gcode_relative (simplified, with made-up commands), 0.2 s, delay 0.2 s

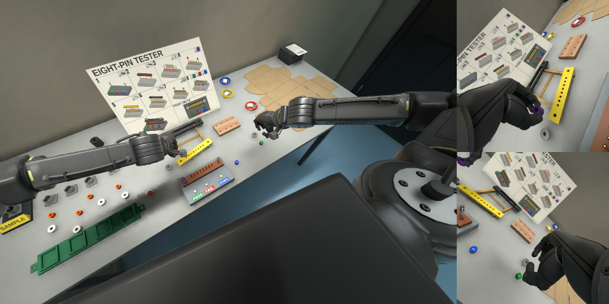R 413 -296 936, 0 0 -100, 98 19 0, 5, tips 15 27 90, 15 53 92, 5 37 62, -8 34 56, -18 33 50. L 479 28 912, 0 0 -100, -96 28 0, 9, tips 12 -26 104, 20 -49 106, 5 -47 104, -8 -35 48, -18 -34 43. Base. Camera 115 -29 1433, 47 -21 -86, -40 -92 0

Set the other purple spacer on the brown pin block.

T2 G91 G1 X-22.7 Y-40.6 Z3.3 A0.1 B0.0 C-6.5 S0.0
T2 M100 (little) -0.3 -0.9 -0.8
